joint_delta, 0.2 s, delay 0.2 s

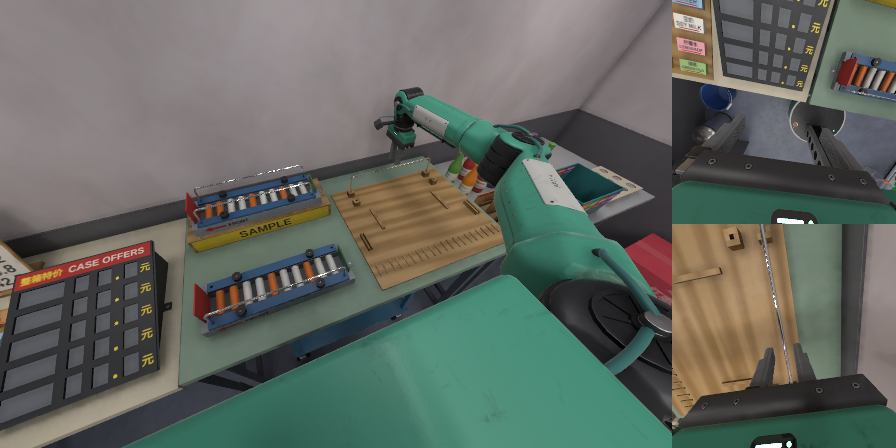R joints 79 46 -78 50 -98 88 -86, 733 -520 976, 0 1 -100, 100 -1 0, 28. L joints 20 104 -2 132 112 -94 41, 352 412 1173, 0 0 -100, 0 -100 0, 110. Torso joints 690. Base. Head -22 50. Camera 126 -29 1477, 59 -24 -77, -37 -93 0

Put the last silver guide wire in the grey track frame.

R496499499499498495501500 L499500501500500500500500 B500500500 E500500
